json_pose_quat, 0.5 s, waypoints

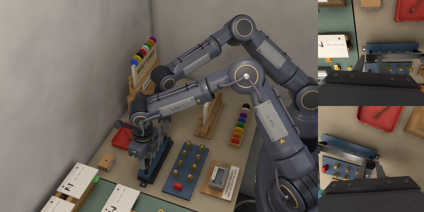R 534 -1 100, -1 1 -100, 34 -94 -1, 26. L 545 173 100, 0 0 -100, -16 -99 0, 37. Base. Camera 247 808 962, 27 -70 -66, -94 -33 -3
{"right": {"position": [0.534, -0.001, 0.100], "rotation": [0.003, -0.985, -0.172, 0.002], "gripper": 0.026}, "left": {"position": [0.545, 0.173, 0.100], "rotation": [0.002, 0.997, -0.082, 0.000], "gripper": 0.037}, "base": [0.000, 0.000, 0.000]}

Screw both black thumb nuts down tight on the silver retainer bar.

{"right": {"position": [0.535, -0.001, 0.100], "rotation": [0.002, -0.998, -0.064, 0.003], "gripper": 0.000}, "left": {"position": [0.545, 0.174, 0.099], "rotation": [0.002, 0.982, -0.189, -0.001], "gripper": 0.000}, "base": [0.001, -0.001, 0.000]}
